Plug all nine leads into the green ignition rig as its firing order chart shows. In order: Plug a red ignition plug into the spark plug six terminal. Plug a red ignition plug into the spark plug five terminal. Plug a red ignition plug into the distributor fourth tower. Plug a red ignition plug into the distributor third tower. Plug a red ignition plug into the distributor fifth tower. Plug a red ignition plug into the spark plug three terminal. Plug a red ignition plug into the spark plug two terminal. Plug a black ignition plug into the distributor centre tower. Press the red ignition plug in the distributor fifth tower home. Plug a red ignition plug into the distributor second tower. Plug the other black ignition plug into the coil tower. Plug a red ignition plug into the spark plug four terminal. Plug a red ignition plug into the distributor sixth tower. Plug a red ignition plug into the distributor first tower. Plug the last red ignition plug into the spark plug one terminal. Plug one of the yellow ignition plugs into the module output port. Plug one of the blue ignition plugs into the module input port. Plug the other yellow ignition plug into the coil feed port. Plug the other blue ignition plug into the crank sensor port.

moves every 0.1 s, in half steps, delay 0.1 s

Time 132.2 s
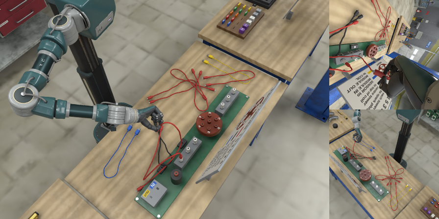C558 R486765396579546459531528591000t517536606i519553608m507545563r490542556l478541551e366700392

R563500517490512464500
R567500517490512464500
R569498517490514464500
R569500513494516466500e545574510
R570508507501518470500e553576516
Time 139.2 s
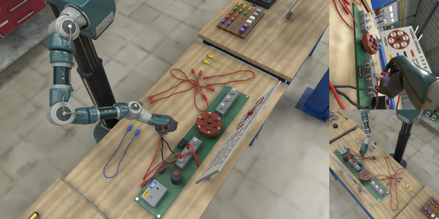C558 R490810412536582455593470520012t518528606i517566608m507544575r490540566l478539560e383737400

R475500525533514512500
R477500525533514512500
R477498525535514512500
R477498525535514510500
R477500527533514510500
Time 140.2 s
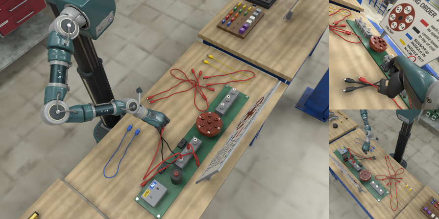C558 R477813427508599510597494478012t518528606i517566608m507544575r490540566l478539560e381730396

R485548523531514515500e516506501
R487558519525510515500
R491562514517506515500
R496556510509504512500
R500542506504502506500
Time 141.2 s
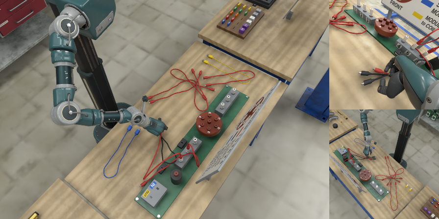C558 R474832432496595531594514470012t518528606i517566608m507544575r490540566l478539560e389736399

hold
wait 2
R522516497494500494500
R540532492489498488500
R530538497
R510532500496500496500
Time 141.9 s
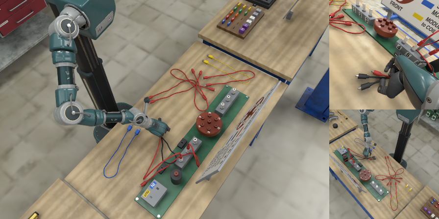C558 R478836431500596527595509470012t518528606i517566608m507544575r490540566l478539560e391740401

R498526502
R496518502
R498512502
hold
hold
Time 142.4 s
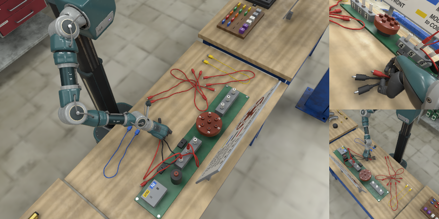C558 R479843430501597525595507470012t518528606i517566608m507544575r490540566l478539560e392745404

hold
hold
R500500502
hold
hold
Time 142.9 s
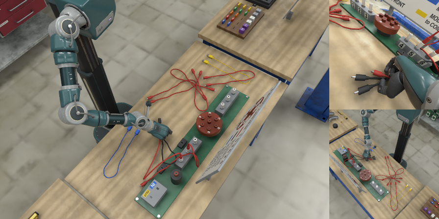C558 R480843430501597525595507470012t518528607i517566608m507544575r490540566l478539560e392745404

hold
R500500504t499502500i500497500
Rt500504500i501495500
R498500504t500504500i501495500
R498500504t500504500i500495500
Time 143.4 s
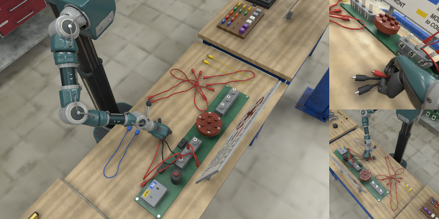C558 R480843431501597525595507470008t517530607i518563608m507544575r490540566l478539560e392745404

Ri500495500
Rt500502500i501495500
Rt500503500i501494500
R500500502t500503500i501495500
Rt500504499
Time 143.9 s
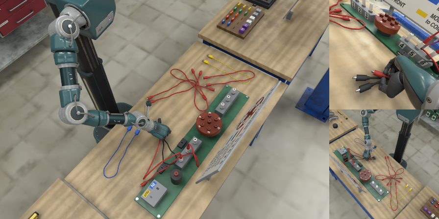C558 R480843431501597525595507470001t518533607i519556608m507544575r490540566l478539560e392745404

Rt500503497i500496497m500500499
Rt501511494i502489493m500500497r500500498l501501498
Rt502517489i503483488r500500497
Rt502519489i504483488m500500497l501501497
Ri504483488m500500497r500500497
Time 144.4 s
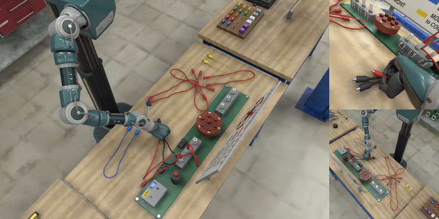C558 R480843431501597525595507470000t518535606i519552607m507544572r490540563l479540558e392745405

Rm500500497r500500497l500500498
Rm500500497r500500497l500500498
R498488502t502519489m500500497r500500497l500500498
R498474502
R500456504m500500497r500501497l500501498
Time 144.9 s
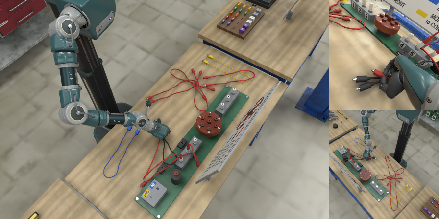C558 R480842431501597525595507470000t518535606i519552608m507544568r490540560l479540555e392745404

R502438506500498498500e489464476
R504416504496496496500i504483488m500500497l500501498e487454473
R506402506490494494500m500501498r499501499l500501498e485450473
R514396507484490495500
R520400507480486495500
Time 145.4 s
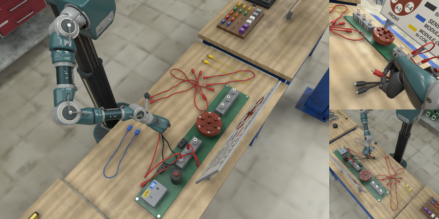C558 R481824431503598522596503472000t518536606i519552608m507544564r490541557l478541552e388735398

R526406507476484495500r500502499
R528414505474482493500
R532426506472482493500
R534440506470482493500
R536454506468482494500e534488496
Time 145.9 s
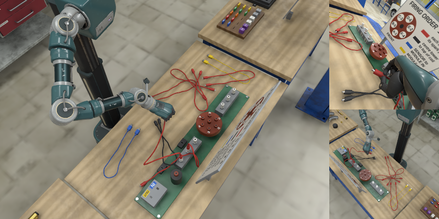C558 R488800431508600500599492487000t518536606i519552608m507545563r490543556l478542551e391727395

R536468504468482492500e536492500
R538478504468482492500
R538486504468484492500
R540490504467484490500
R540496504467484490500
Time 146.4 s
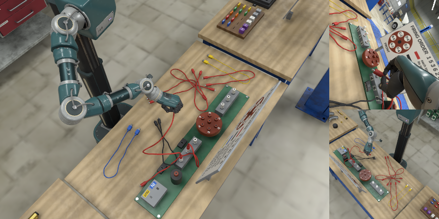C558 R500791430519593470598484509000t518536606i519552608m507545563r490543556l478542551e402727396

R540500504469484489500
R540500504469484487500
R542498502467484488500
R542498502467484488500
R542498502469484485500
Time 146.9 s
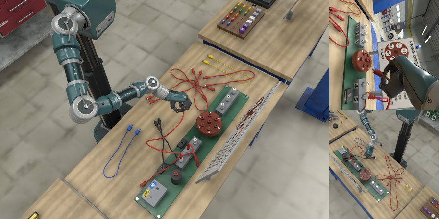C558 R512790429534578448593479529000t518536606i519552608m507545563r490543556l478542551e410731400

R542500502469484485500e525512515
R544500502469484485500e527510515
R546498500469484485500
R544500502469482485500
R546500500469482483500
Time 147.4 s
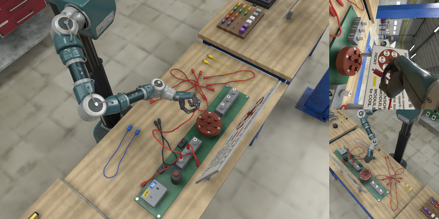C558 R525789428552555435585478549000t518536606i519552608m507545563r490543556l478542551e417735404

R546500498471484483500
R548498498471484485500
R552500500471482485500e533510522
R552508498471480485500
R552518496469480489500
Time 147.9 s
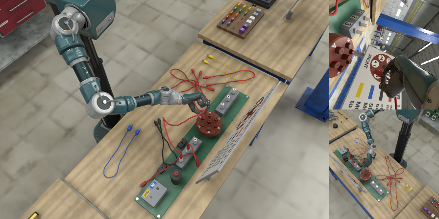C558 R538789427567531432574482565000t518536606i519553608m507545563r490543556l478542551e422738409

R550530496472480493500
R542542496476484497500
R532552496480490503500
R518548499488494507500
R506536500494498506500
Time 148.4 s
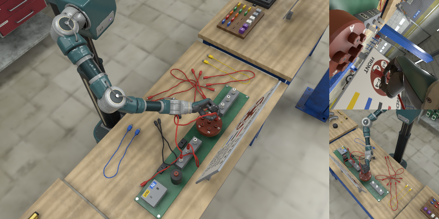C558 R551799426578512439562497579000t518536606i519553608m507545563r490543556l478542551e434743420

R498522500496500504500
R498512502
R498506504
hold
hold
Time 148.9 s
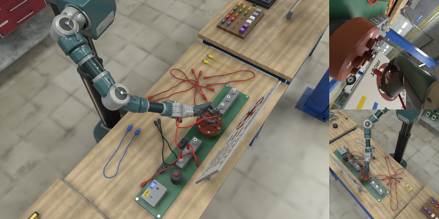C558 R552804425578512439561500579000t518536606i519553608m507545563r490543556l478542551e435745423

R500498502
hold
hold
hold
R498512506500500506500
R500526508503500512500
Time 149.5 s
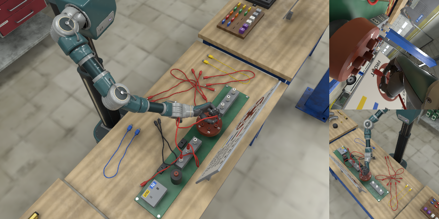C558 R552805425578513439561500579000t518536606i519553608m507545563r490543556l478542551e435745423

R500526508
R500518504500500504500
R498510504
R498506502
R498506502
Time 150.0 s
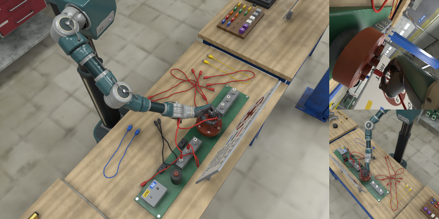C558 R552811426577518439561503579000t518536606i519553608m507545563r490543556l478542551e437746426

R498506502
R498504504
hold
hold
hold
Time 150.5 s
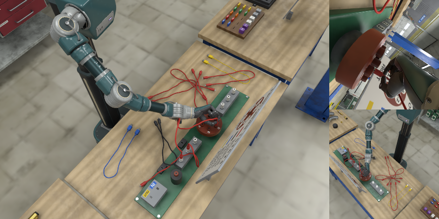C558 R552811426577518439561503579000t518536606i519553608m507545563r490543556l478542551e437747427

R498494502
R498486502
R500484502
hold
hold
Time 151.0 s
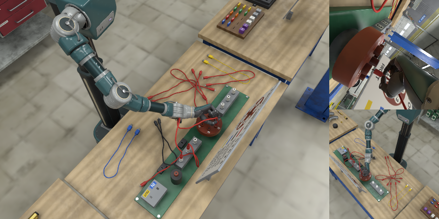C558 R552810426577518439561503579000t518536606i519553608m507545563r490543556l478542551e436746425

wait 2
R498498504
R498498504498498500500
hold
R498500504
R498504504
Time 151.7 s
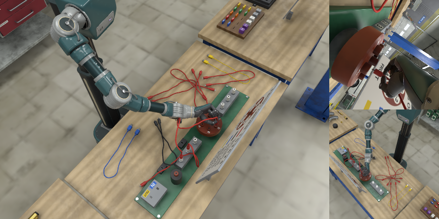C558 R552810426578517440561503579000t518536606i519553608m507545563r490543556l478542551e436746425

R498506504
R498504502
R498504502
hold
R498502504
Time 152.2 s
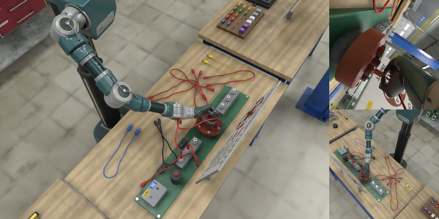C558 R552811426578517440561503579000t518536606i519553608m507545563r490543556l478542551e437746426

hold
hold
R498504502502500500500
R496508502504500498500
R494514500504500496500
R494518500504500498500
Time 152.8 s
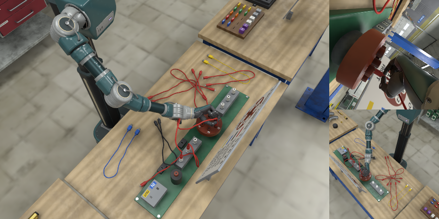C558 R552812426578517440561501579000t518536606i519553608m507545563r490543556l478542551e437747428

R494522502504500498500
R494524502
hold
R494516500500500502500
R494514500
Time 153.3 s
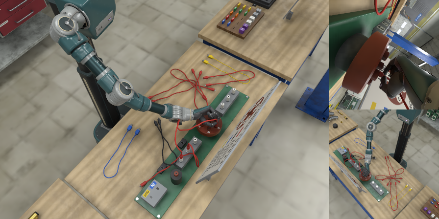C558 R552814426579517440561497579000t517536606i519553608m507545563r490543556l478542551e438748430

R494514500
hold
R496506500496500504500
R496498502
R498494502496500504500
R498490502496500502500
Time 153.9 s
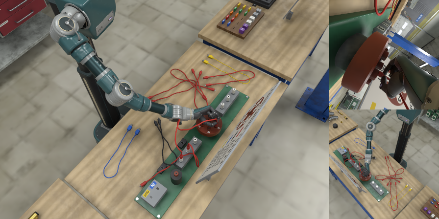C558 R552813426578518440561499579000t517536606i519553608m507545563r490543556l478542551e437748428

R498490502496500500500
hold
hold
R498494502
Rt502513492i503489491m500500502r500499502l500499501
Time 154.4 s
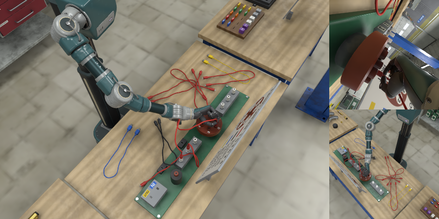C558 R552813426578518440561501579000t518536606i519553608m507545563r490543556l478542551e437748427

R498496504t500502498i500502497m499499507r500498505l501498505
Rt500494500i499512499m499499506r500496507l500499505
R494492506t499492501i498513500m500499508r500498507l501498507
R486490507t499491502i498511501e495492484
R478486511t499495501i499504501r500501503
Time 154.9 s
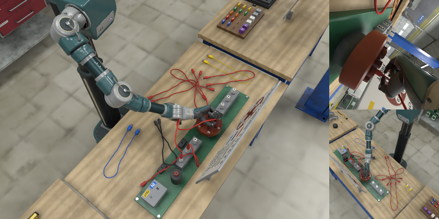C558 R551812426578517440561501579007t518532606i518563607m506543570r490540563l478540556e436747427

R475478513502500500500t500499500r500500502l500500501
R475466517510500500500i500499500m500500501
R475456521518500499500
R465450530526500503500
R452450540532498508500
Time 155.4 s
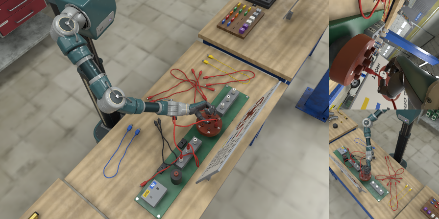C558 R544804430578523442561494579012t517528607i517567608m507543574r490540566l479539560e427743415

R442452547533496514500e457462448
R438454551529494519500e470452451
R438458553523494523500e482442457
R438460553521494527500e490432460
R438464553515496531500e506422468
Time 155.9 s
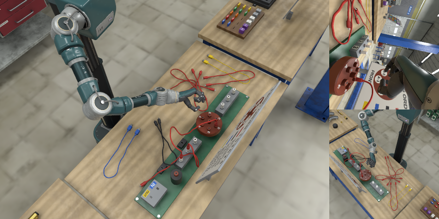C558 R528792443574550454560483578012t517528607i517566608m507543574r490540566l479539560e419729402

R438470553510496534500e519418477
R448480545504498532500e529422489
R462488534497498526500e534434498
R477496521493500520500
R488500511493500512500
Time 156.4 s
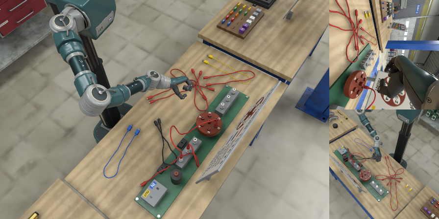C558 R515787454560569460561494579012t517528607i517566608m507543574r490540566l479539560e424714399

R494500504496500506500
hold
hold
hold
hold
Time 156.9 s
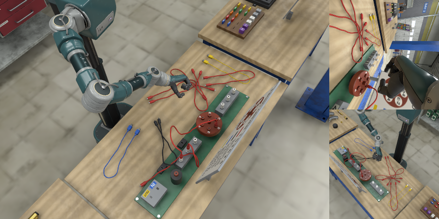C558 R513787454556571457561500579012t517528607i517566608m507543574r490540566l479539560e427710400

hold
R500500504
hold
R500500504
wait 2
B500501500
B501509500
B503523500
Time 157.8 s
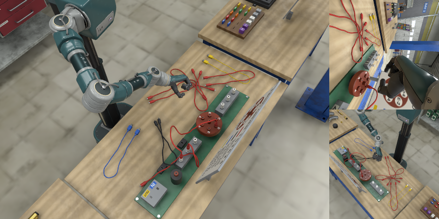C558 R513788455556571457561500579012t517528607i517566608m507543574r490540566l479539560e428710401

B505538500
B506548501
B506552502
B505548501
B504537500
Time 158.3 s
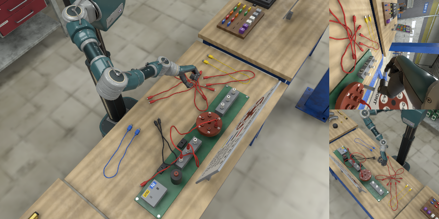C558 R528788474556571457560500580012t517528607i517566608m507543574r490540566l479539560e443710421

B503522500
hold
hold
hold
hold
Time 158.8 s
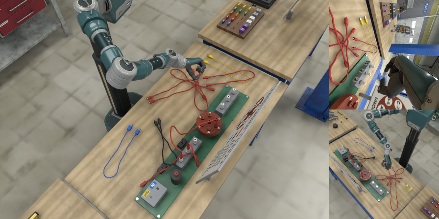C558 R532788479556571457561500579012t517528607i517566608m507543574r490540566l479539560e446710424

hold
hold
hold
hold
hold
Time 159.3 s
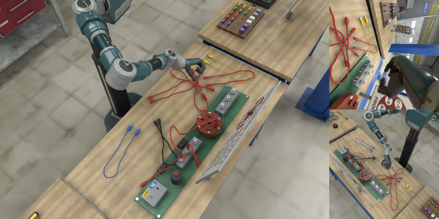C558 R532788480556571457561500580012t517528607i517566608m507543574r490540566l479539560e446710425

R494500510504504504500
R489500521510508508500
R486498535517514511500
R484498543521518515500
R482500547525520517500
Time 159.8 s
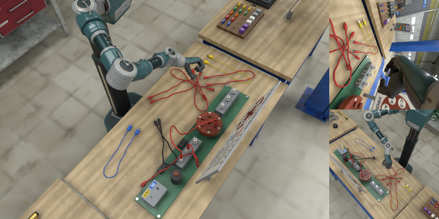C558 R529788485548578461567497574012t517528607i517566608m507543574r490540566l479539560e448710426

R484500547527520517500
R484500547527520517500
R486498547525520517500e519504513
R488500549525520515500e519506513
R490500549527520515500e511518512
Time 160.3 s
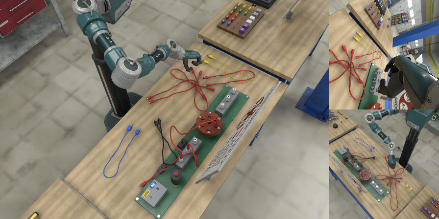C558 R525788497528592474580492559012t517528607i517566608m507543574r490540566l479539560e453713429

R488500549529520515500e507524512
R490498549529520513500e504524510
R492500548529518513500e504524510
R494502546529518513500e503528512
R494502548529518511500e503530514
